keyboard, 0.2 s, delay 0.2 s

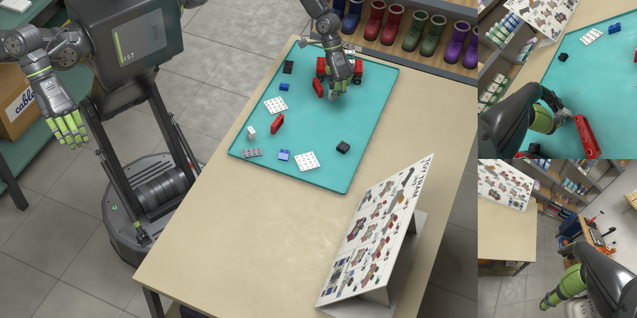R -425 1060 954, 0 100 0, 58 0 -82, 96, tips 15 -12 123, 21 106 124, 4 106 125, -13 107 122, -28 104 102. L 285 1454 1449, 0 100 1, -41 -1 91, 10, tips 15 -34 124, 24 -59 126, 6 -60 125, -10 -40 64, -21 -39 57. Base. Camera 2323, -2 78 62, 100 3 0

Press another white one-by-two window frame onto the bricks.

L> r33 w19 e4 x10 ring 0 0 -2 little 0 0 -1
